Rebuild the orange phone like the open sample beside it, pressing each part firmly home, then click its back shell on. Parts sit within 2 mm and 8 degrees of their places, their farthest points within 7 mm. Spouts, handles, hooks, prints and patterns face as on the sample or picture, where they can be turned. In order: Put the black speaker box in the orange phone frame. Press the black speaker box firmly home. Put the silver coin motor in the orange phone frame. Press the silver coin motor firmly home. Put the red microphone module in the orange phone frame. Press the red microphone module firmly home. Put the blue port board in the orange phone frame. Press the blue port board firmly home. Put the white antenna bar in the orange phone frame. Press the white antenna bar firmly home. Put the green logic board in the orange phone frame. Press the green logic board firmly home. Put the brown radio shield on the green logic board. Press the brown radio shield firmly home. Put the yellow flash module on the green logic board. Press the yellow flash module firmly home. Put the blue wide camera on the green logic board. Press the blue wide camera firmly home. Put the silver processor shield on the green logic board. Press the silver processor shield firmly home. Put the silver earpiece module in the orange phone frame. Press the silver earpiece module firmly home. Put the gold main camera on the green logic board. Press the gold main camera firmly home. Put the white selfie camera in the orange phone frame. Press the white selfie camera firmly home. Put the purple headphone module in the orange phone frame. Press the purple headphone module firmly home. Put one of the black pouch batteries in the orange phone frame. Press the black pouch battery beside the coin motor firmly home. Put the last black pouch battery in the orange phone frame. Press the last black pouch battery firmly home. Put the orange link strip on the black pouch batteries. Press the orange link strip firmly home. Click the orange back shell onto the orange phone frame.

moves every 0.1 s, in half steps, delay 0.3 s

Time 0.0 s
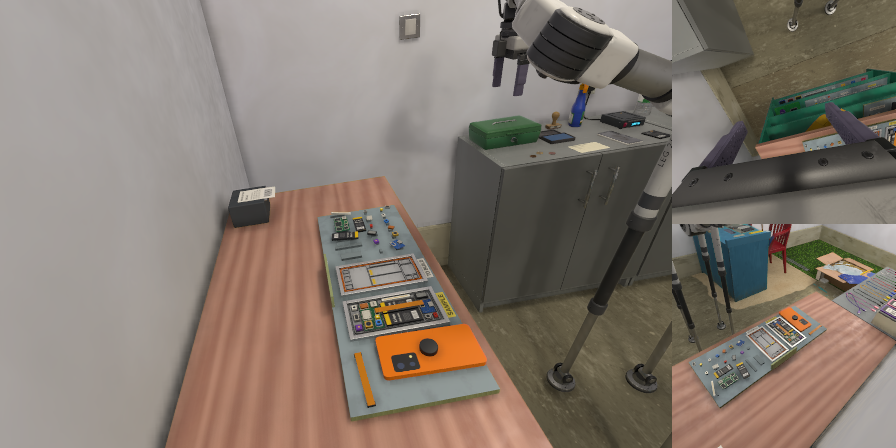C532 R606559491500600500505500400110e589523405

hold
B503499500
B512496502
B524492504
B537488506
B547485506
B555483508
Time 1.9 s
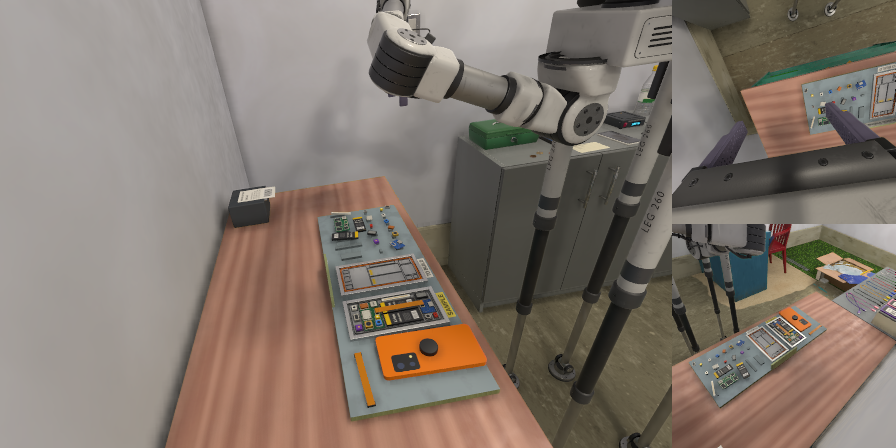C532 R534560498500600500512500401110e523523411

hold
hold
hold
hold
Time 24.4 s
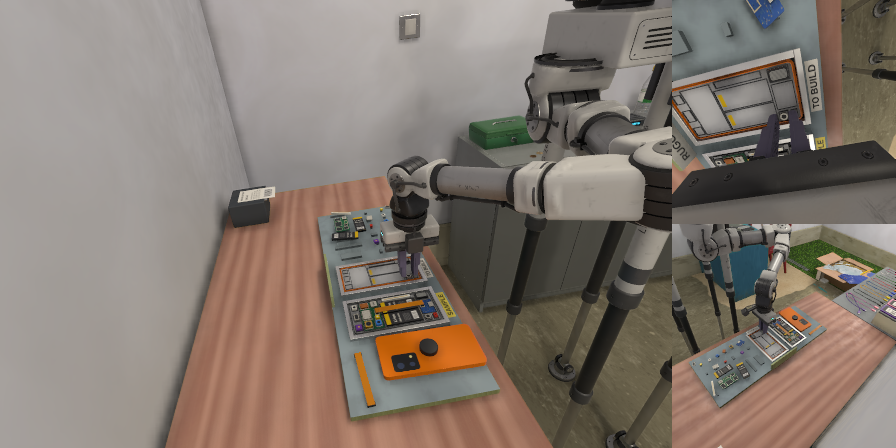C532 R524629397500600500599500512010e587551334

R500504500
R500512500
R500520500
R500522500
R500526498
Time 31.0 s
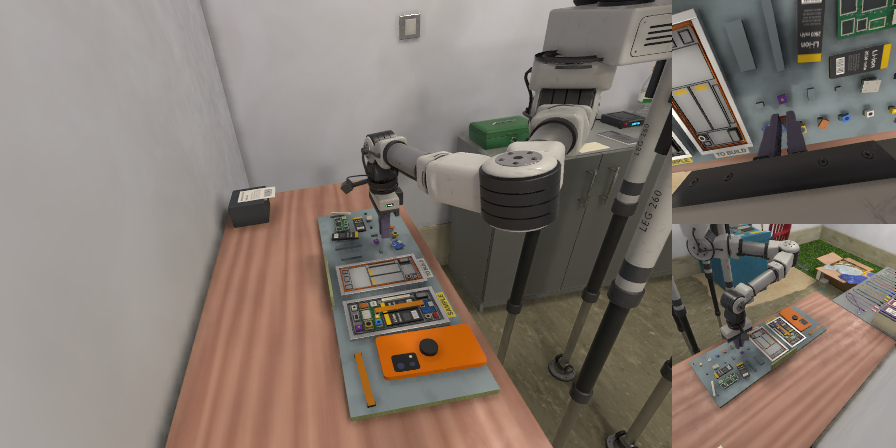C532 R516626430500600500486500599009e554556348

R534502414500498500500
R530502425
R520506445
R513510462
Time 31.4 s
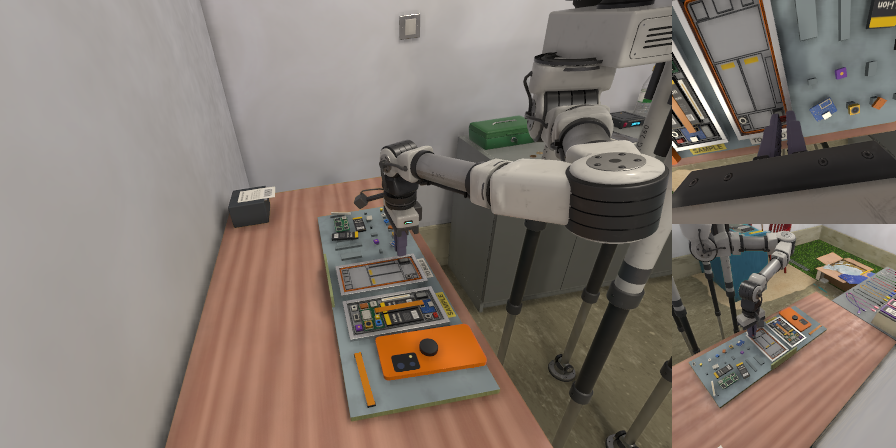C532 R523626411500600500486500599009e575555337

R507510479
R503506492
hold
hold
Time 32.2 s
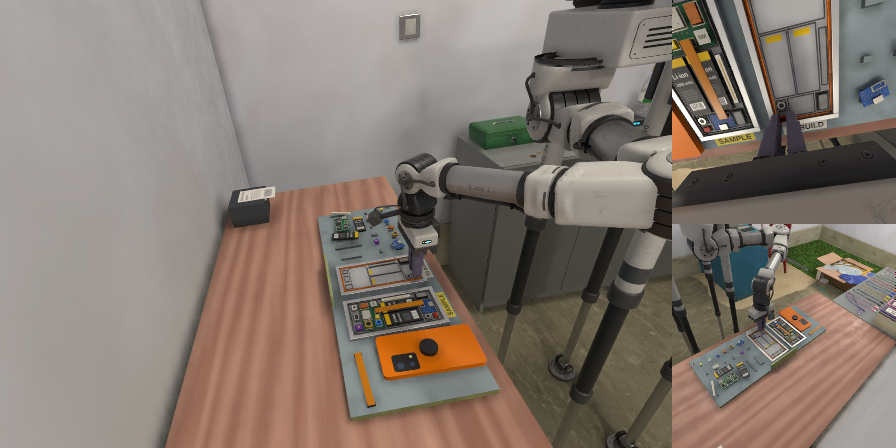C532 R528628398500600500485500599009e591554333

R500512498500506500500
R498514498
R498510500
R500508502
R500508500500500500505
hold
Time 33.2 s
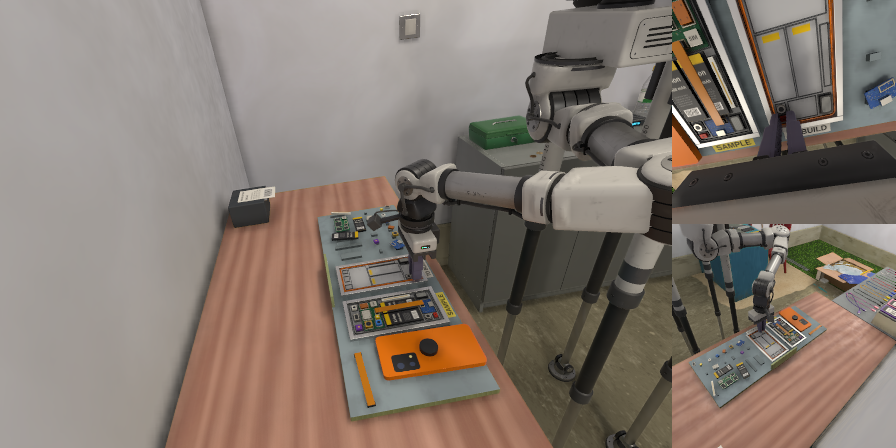C532 R528631397500600500488500599009e590555333

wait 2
R499494496
R499486496
hold
R502494500
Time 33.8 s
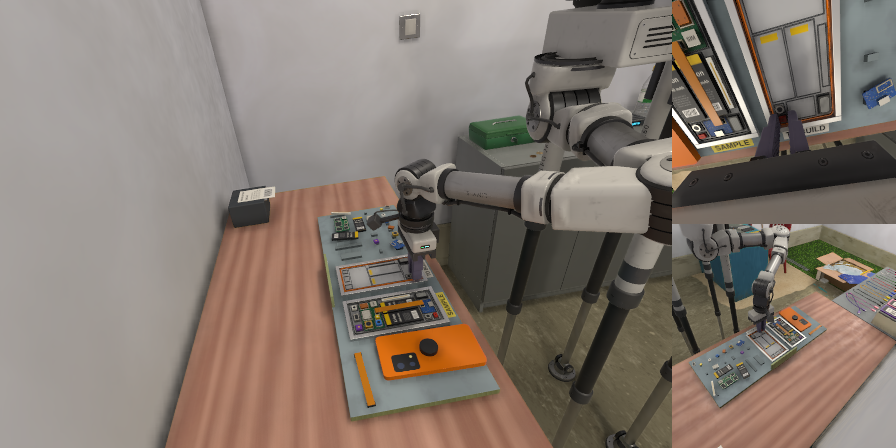C532 R528631398500600500488499599013e590555334

hold
R500498500500500500486
hold
hold
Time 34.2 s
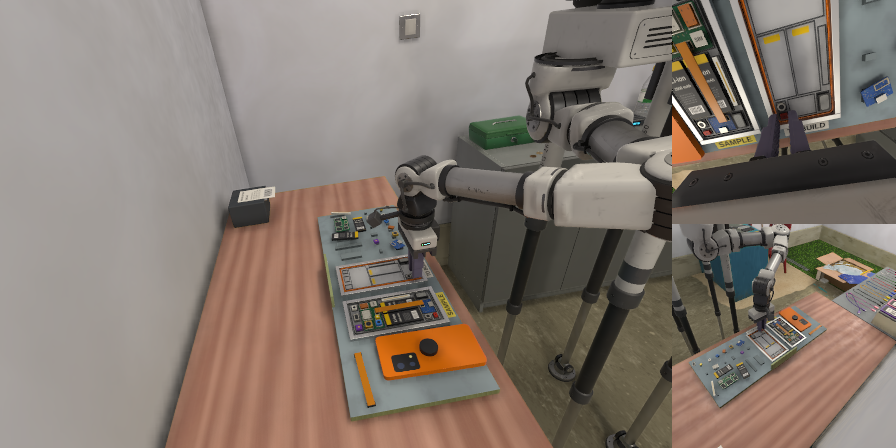C532 R528629397500600500488500599014e591554333

hold
hold
hold
R500504500
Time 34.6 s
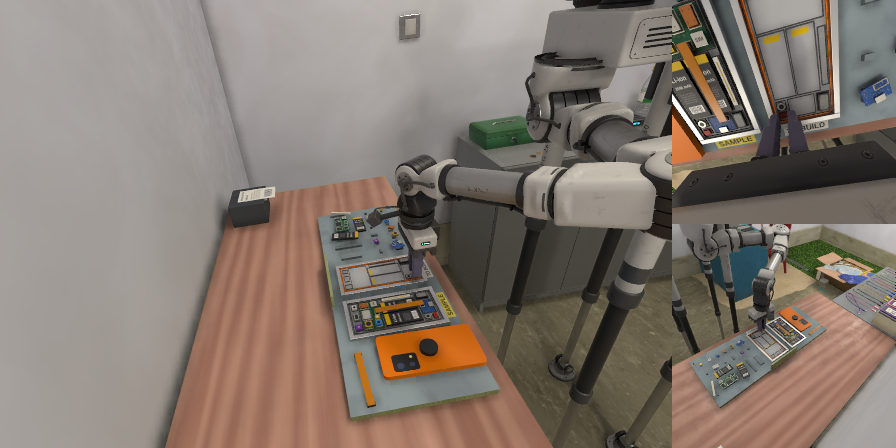C532 R528629397500600500488500599004e591554333

R500512500
R500518500
R500522500
R500526500
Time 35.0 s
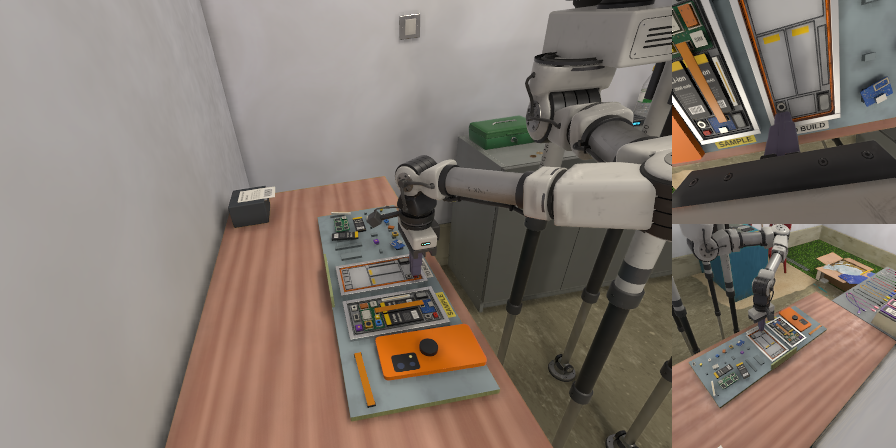C532 R528629397500600500488500599000e591554333

R500532500
R500536500
hold
hold
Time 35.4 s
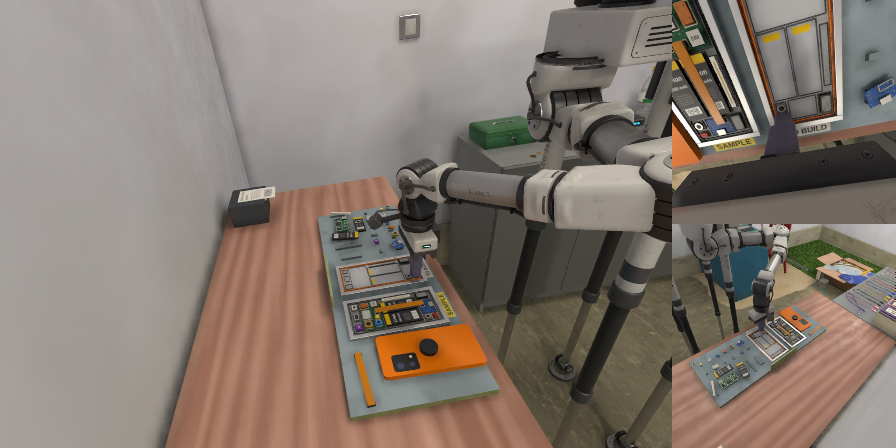C532 R528630397499600500488500599000e590555333

hold
R500516500
R498498500500500498524
R498492502500500498500e498502500
R499488506500498500500
R497482523500492500500
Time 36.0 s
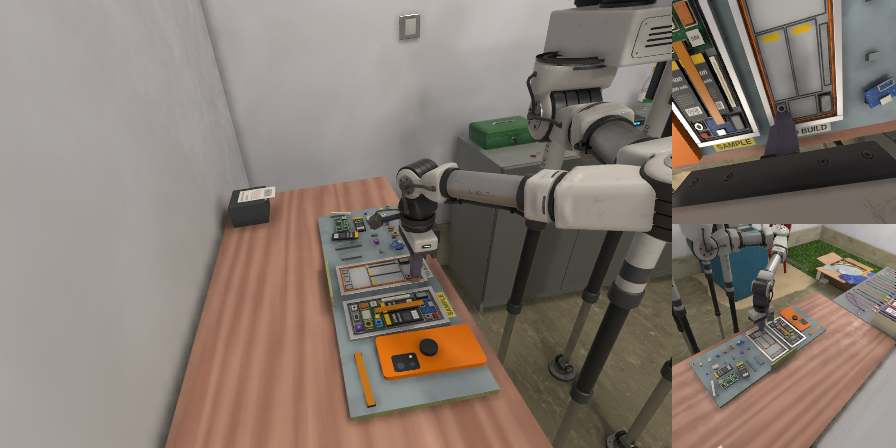C532 R528630397499600500488500599000e590555333

R494480543500484500500
R490482568500476500500
R490488584500472500500
R489494593500470500500
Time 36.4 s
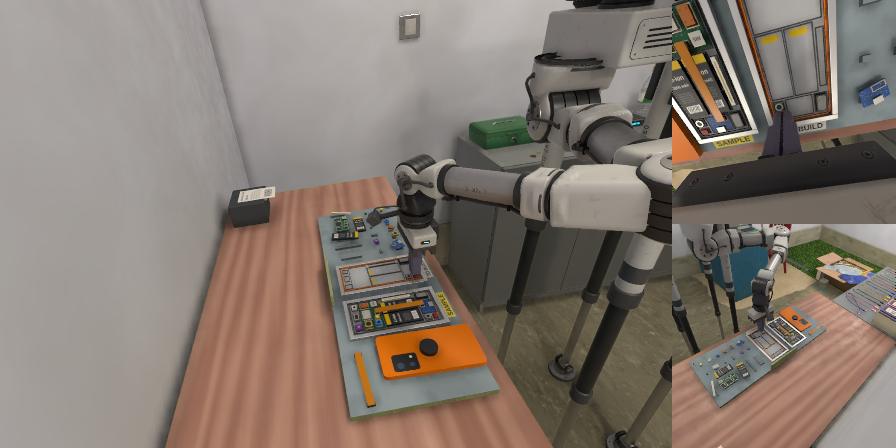C532 R528628399500600500486500599009e589555334

R489500593502468500500
R490502582502472500500
R491504566500478500500
R496504539500486500500
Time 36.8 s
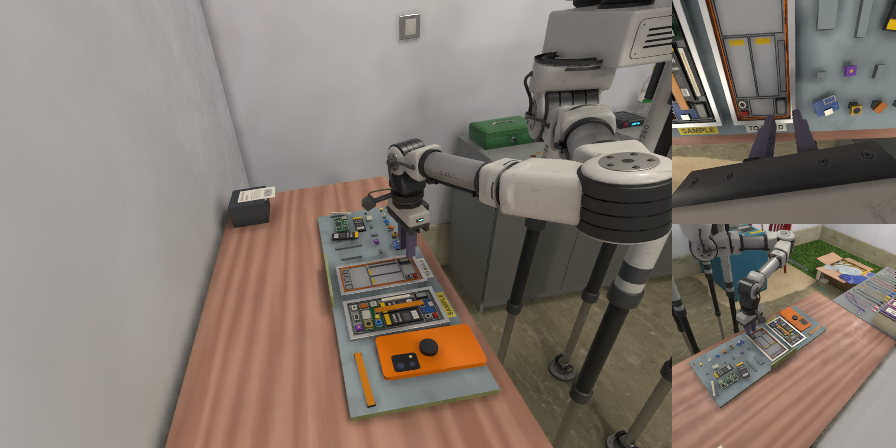C532 R526625412500600499470501595024e573555338

R498504516
hold
hold
hold
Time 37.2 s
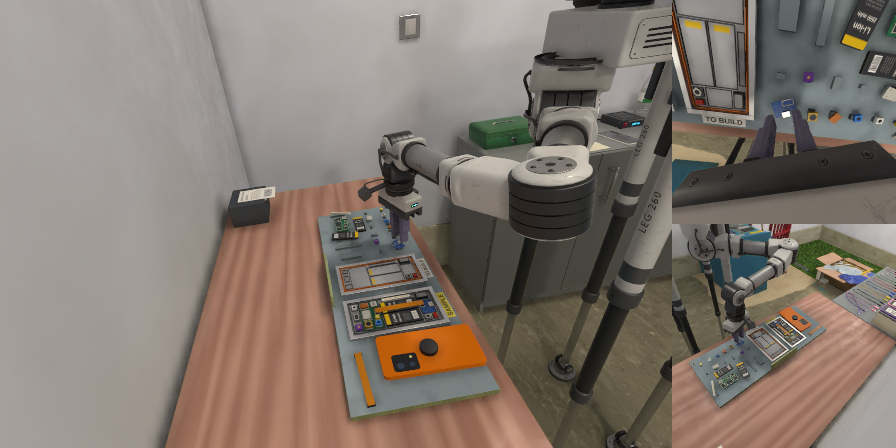C532 R524626429500600500453500588024e558558345

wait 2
R500506500500496500500
R500512500500494500500
R500516500500494500500
R500514500
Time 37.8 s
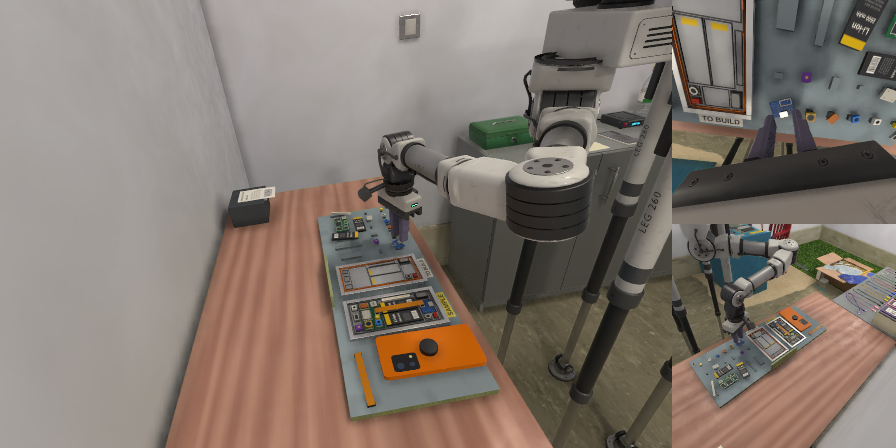C532 R524626429500600500452500588024e558558345

R500512500
R500508500
hold
hold
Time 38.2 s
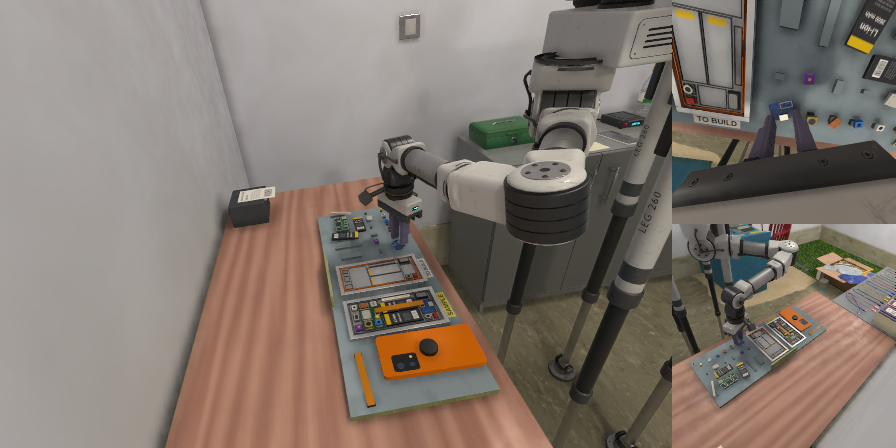C532 R524629429500600500449500586024e558559345

R500500500500500500485
hold
hold
hold
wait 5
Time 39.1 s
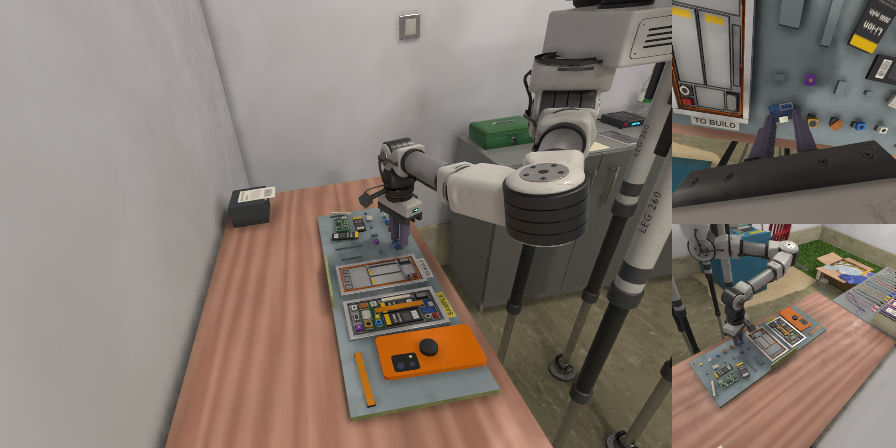C532 R524630429500600500449500586024e558560345

hold
R500500500500500500497
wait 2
R500496500
R500492498
R501484492500504500500
R503480481500510500500
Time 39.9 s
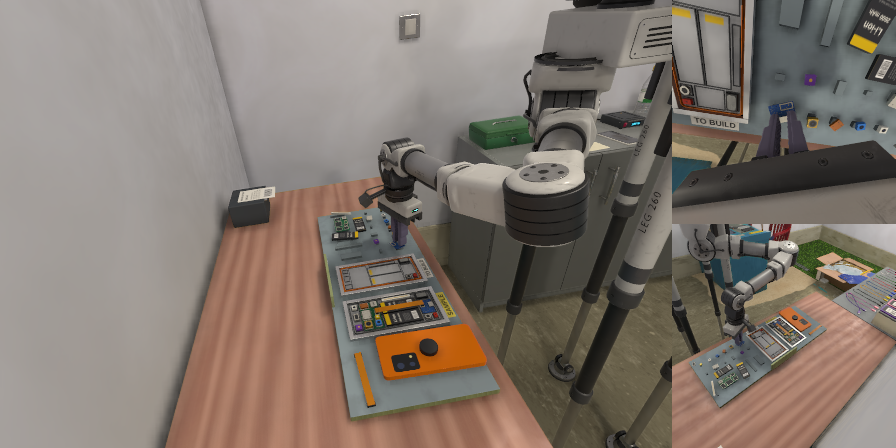C532 R524630429500600500449500586011e558560345

R506482459500518500500
R507488436500528500500
R509494424500534500500e582490464
R511500422500534500500
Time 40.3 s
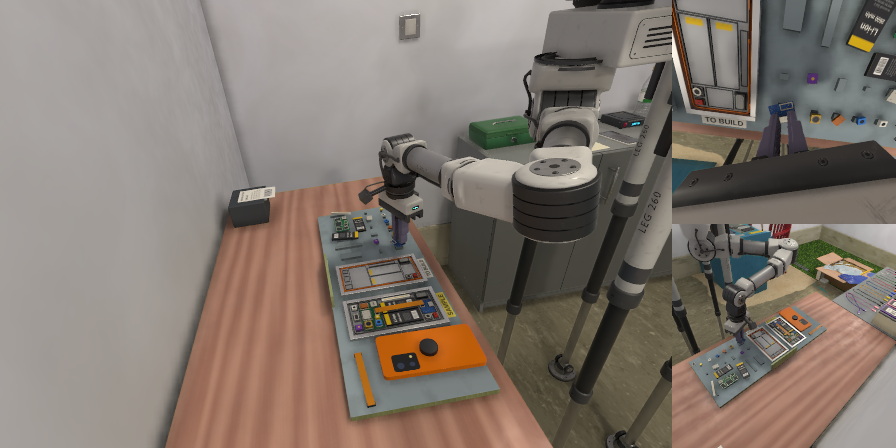C532 R525627426500600500453500588011e560558344

R510506428500532500500
R508510440500526500500
R505510463498516500500
R501508482498508500500
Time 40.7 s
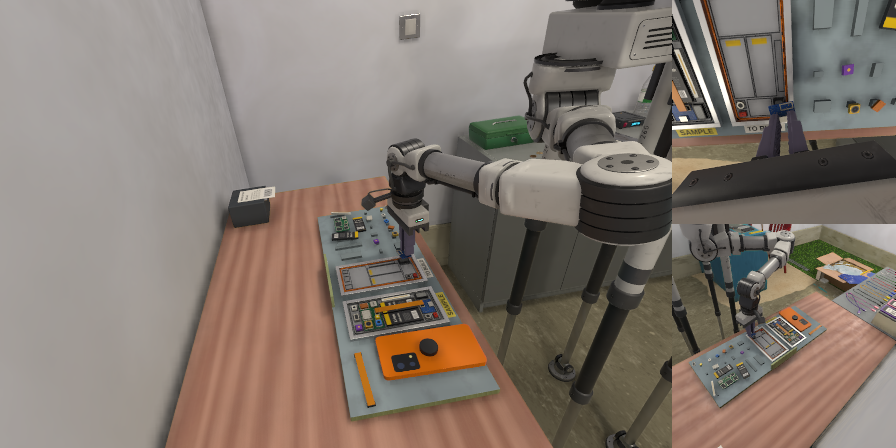C532 R526626411500600500474500597011e575555337

hold
hold
hold
hold
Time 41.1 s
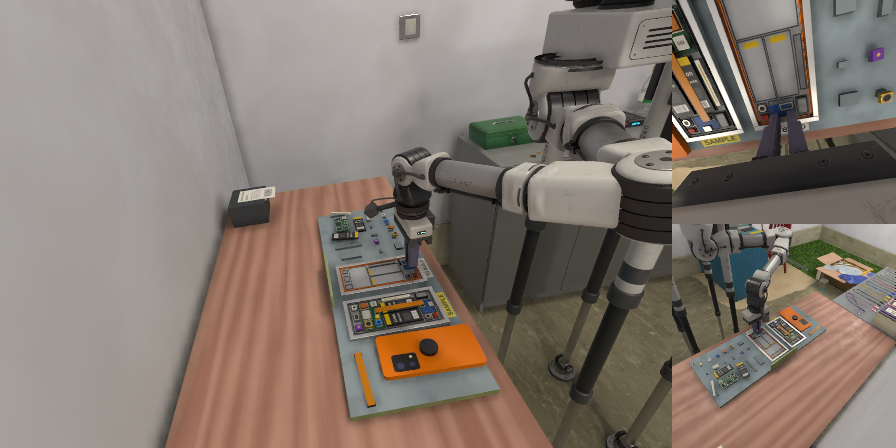C532 R527627404500600500485500599011e584555335

hold
R500506500500504500500
R500510500500506500500
R500512500
R500510500
R500510500
R500508500
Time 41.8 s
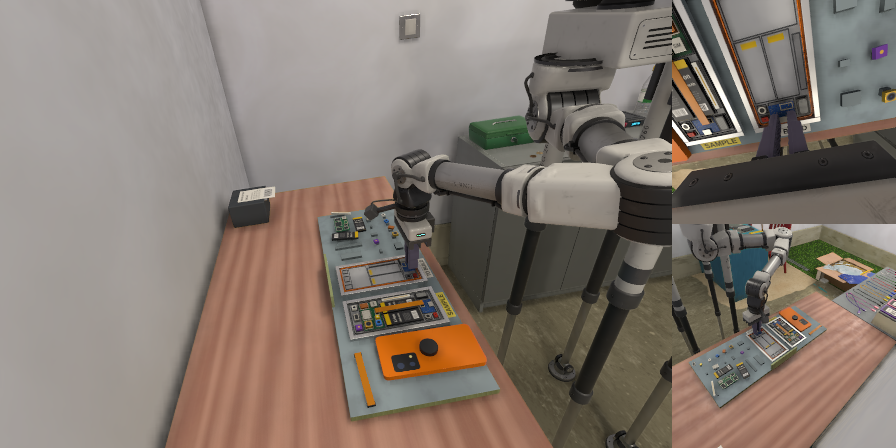C532 R527629404500600500487500599011e583555335

hold
R500500500500500500505
hold
hold
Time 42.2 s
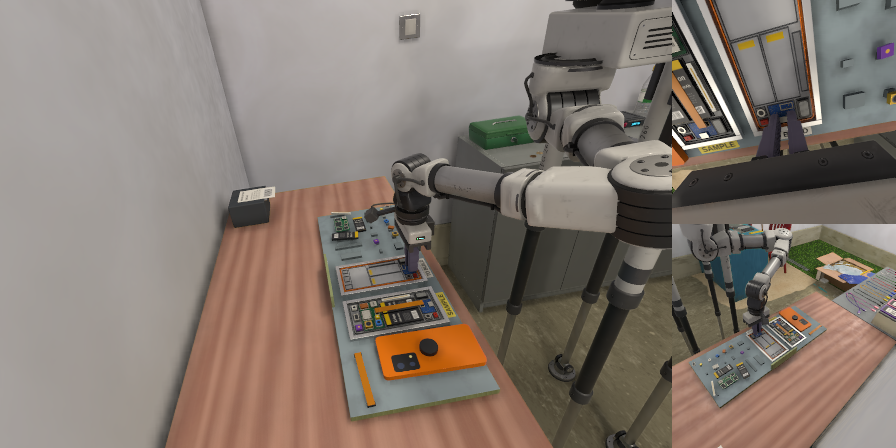C532 R527630404500600500487500599011e583556335

hold
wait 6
R500494500
R500490500
R500490500
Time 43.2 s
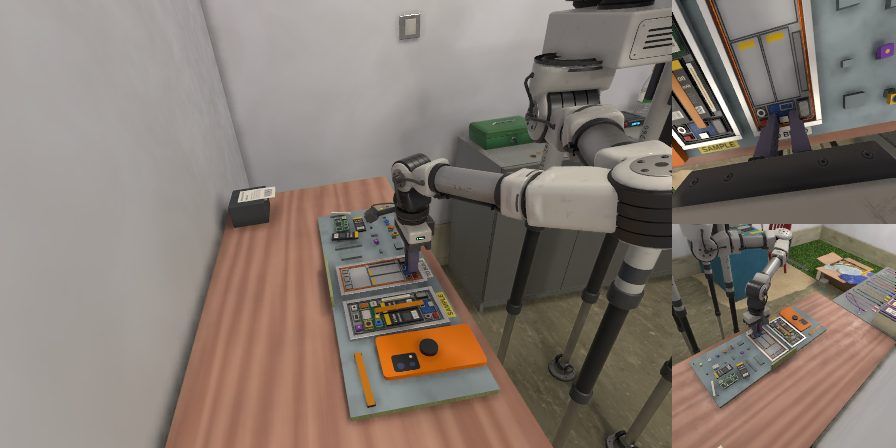C532 R527630404500600500487500599016e583556335

hold
hold
R500500500500500500484
hold
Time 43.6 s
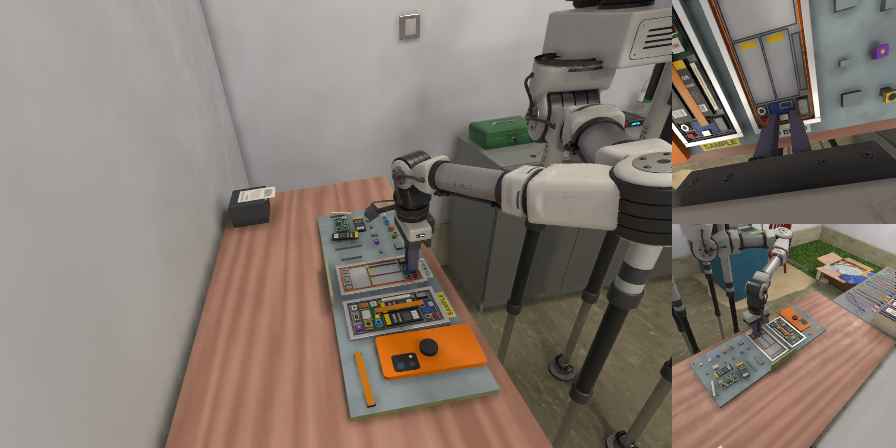C532 R527629404500600500487500599016e583555335

hold
hold
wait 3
R500506500
R500514500
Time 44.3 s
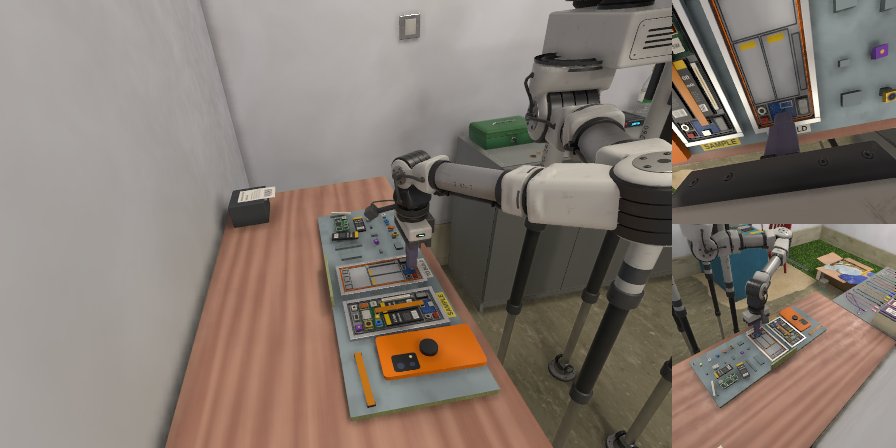C532 R527629404500600500487500599000e583555335

R500520500
R500522500
R500530500
R500536500
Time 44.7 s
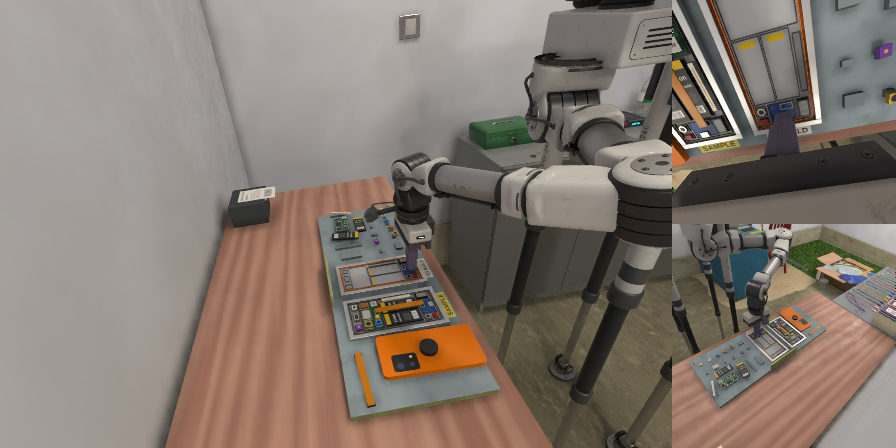C532 R527630404500600499487500599000e583556335

hold
hold
hold
R500516500
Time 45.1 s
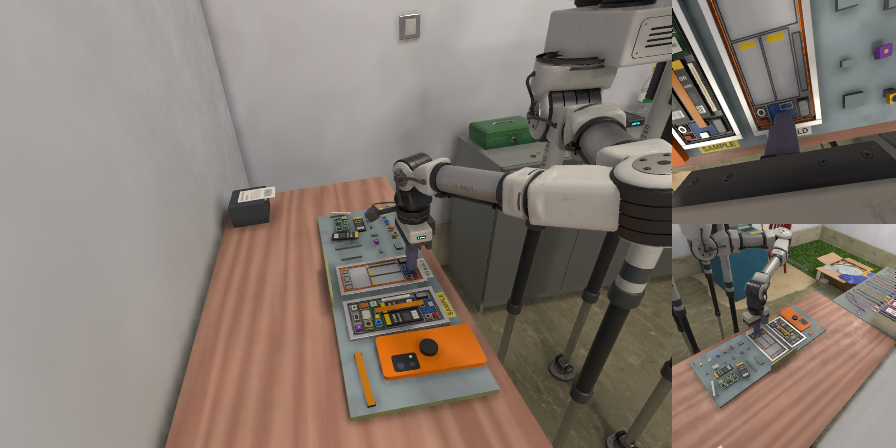C532 R527630404498600499487501599000e583556335

R500500500
R500494500
R498492500
R492492501
R484496502
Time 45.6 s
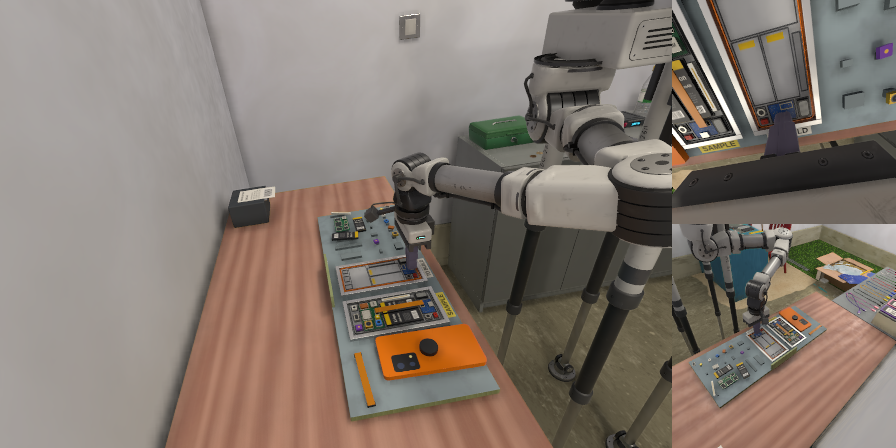C532 R527630404500600499487500599000e583555335

R478500503
R479502505
R486508504
R496518501
